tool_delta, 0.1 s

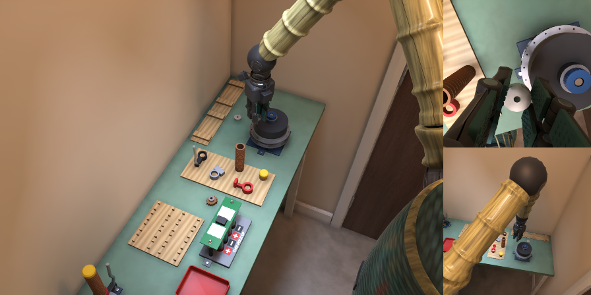R 114 1010 1007, 0 100 0, 88 0 48, 23. Base. Camera 1195, 0 76 65, 100 0 0

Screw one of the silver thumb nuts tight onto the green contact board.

R462462503501499482490 B500500500
